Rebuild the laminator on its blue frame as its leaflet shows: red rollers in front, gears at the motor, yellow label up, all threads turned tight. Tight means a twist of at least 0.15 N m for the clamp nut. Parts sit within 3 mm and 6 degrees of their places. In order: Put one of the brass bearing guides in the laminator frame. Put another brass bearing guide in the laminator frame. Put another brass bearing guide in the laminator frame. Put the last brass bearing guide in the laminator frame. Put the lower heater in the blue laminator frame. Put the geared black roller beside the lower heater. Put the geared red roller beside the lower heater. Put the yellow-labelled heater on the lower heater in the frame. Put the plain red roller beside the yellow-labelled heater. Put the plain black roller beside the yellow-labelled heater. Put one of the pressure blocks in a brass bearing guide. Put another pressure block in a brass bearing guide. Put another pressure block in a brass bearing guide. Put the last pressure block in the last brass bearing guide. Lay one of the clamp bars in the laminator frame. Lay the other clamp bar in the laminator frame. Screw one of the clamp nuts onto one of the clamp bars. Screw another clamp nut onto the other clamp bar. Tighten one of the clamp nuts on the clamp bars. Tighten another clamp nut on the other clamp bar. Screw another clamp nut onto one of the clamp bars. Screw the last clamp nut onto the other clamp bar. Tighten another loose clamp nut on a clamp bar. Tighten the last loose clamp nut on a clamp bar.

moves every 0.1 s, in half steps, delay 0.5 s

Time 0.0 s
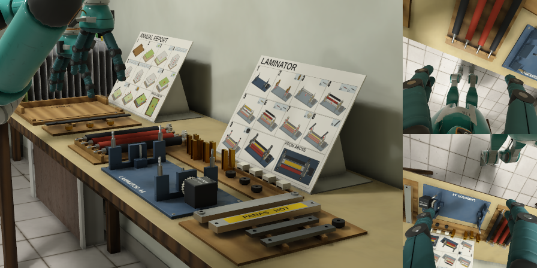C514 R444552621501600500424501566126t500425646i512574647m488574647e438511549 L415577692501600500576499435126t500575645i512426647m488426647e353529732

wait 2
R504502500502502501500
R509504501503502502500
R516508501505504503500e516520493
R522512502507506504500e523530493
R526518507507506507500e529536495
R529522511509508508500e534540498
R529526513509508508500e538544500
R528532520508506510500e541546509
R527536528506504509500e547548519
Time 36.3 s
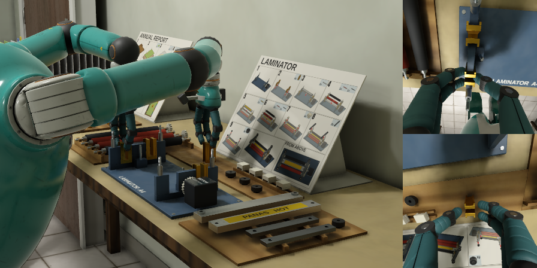C514 R506608675500600500458500591028t500477645i512522647m488522646e494550601 L453606661497600501551502414013t500515645i512485646m488485646e408545718

Ri500495500m500495500 Lt500497499i500502499m500503499
Rt500504500i500495500 Lt500501500i500499500m500499500
Rt500504500i500495500m500495500 Lt500502500i500498500m500498500
Rt500504500i500495500m500495500 Lt500503500i500497500m500497500
Rt500504500 Lt500504500i500496500m500496500
Rt500503499i500497499m500498499 Lt500507500i500494500m500494500
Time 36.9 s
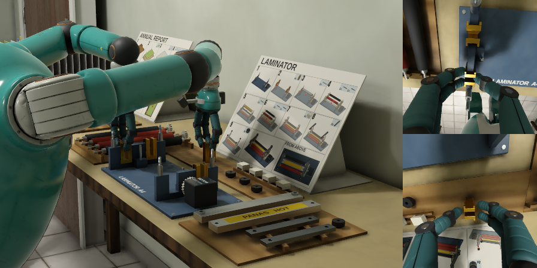C514 R506609675500600500458500591025t500478645i512521647m488521646e494551601 L453606661497600501551502414013t500515645i512485646m488485646e408545718

Rt500510496i500492497m500493497 Li500496500
Rt500515493i500488495m500489495 Lm500497500
Rt500513494i500489495m500490496
R500496500t500513494i500488495m500490496 L500498500i500499500
R500484500t500513495 L500486500
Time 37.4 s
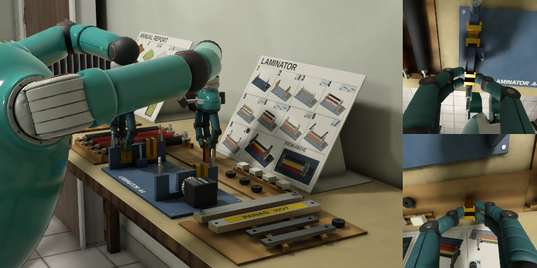C514 R506609675500600500458500591015t500483646i512516647m488516647e494551601 L453606661497600501551502414020t500518645i512482646m488481646e408545718

R500466500t500514494i500487495m500489496 L499468502
R499440497 L498442503
R497422489 L498424511
R489420465e526448462 L496428537
R481432436499498502500 L491444567500500500500
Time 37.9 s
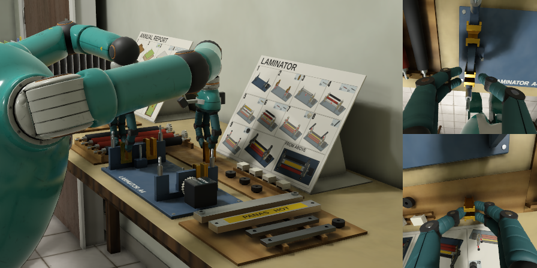C514 R506608675500600500458500591012t500485644i512515646m488514646e494550601 L453606661497600501551502414030t500524645i512477646m488477646e408544718

R475454414 L490474588498500499500
R471476402501496503500 L488500599e417504517
R471494398501496503500 L488518603e423504511
R471502395501496503500 L489524601501502498500
R469506394 L489526601
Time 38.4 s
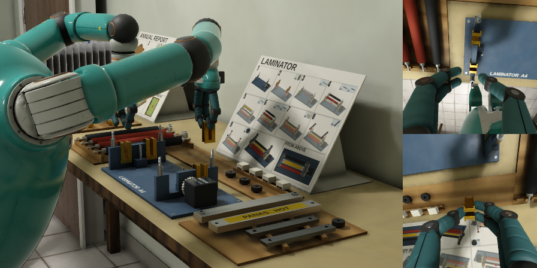C514 R505591669501600501458500591012t500485644i512515646m488514646e499539593 L452589667498600501551502414030t500524645i512477646m488477646e399537719

R469504394498496503500e528494409 L489526601
R471506395498496503500 L489526601500500500500
R470504397501496503500 L487526600
R470504397501496503500 L488526599501502498500
R472504401499496502500 L490526592
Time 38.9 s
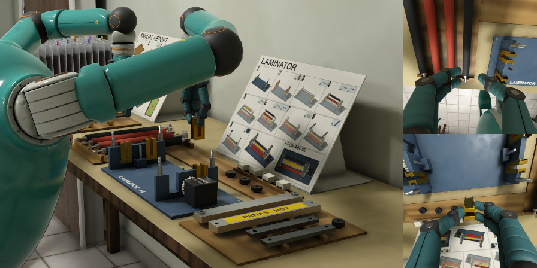C514 R497586643501600502455498589012t500485644i512514646m488514646e513537567 L449591694499600500550501414030t500524645i512477646m488477646e379539722

R475506414 L491528579501500498500
R479508431498498503500 L494532560
R487514457 L496532533
R494518482499498502500e499502483 L501526510
R498514496 L502514501
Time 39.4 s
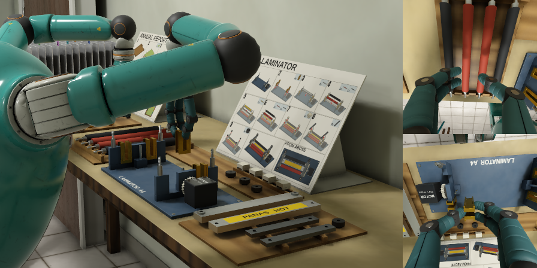C514 R490587618500600503452497588012t500485644i512514646m488514646e517536547 L446597719499600500550500413030t500524645i512477646m488477646e372541722

Le498496499
hold
hold
hold
hold
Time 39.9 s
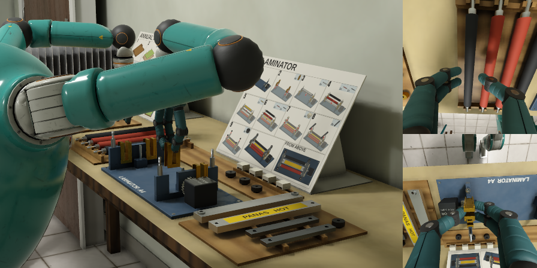C514 R486590602499600503450497587012t500485644i512514646m488514646e517536533 L444605732500600500550500413030t500524645i512477646m488477646e371543722

hold
R500502500
R498506499499498497500
R498510499499496497500
R500508500
R502508501
R502506501501500498500
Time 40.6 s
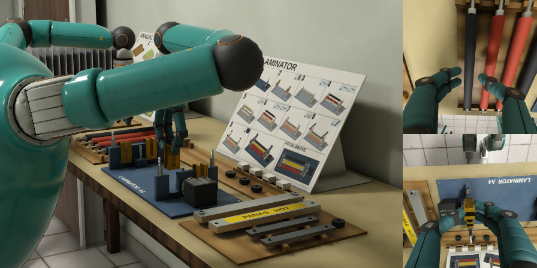C514 R486591602499600503450497587012t500485644i512514646m488514646e517536533 L444606732500600500550500413030t500524645i512477646m488477646e371543722

R502506501
R500508500
R500512500
R500498500
R498496499
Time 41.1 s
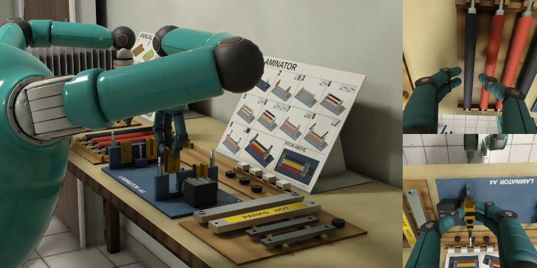C514 R486593602500600502449498586012t500485644i512514646m488514646e517537533 L444606732500600500550500413030t500524645i512477646m488477646e371543722

hold
hold
hold
hold
R500498500
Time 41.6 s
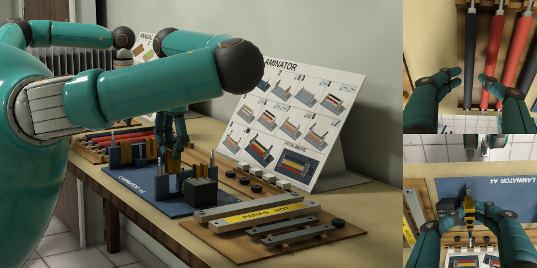C514 R486593602501600503449498586012t500485644i512514646m488514646e517538533 L444606732500600500550500413030t500524645i512477646m488477646e371543722

R500494500
R498494499501500498500
R497496498504500498500
R497500498507500497500
hold
R503502499
R504504500
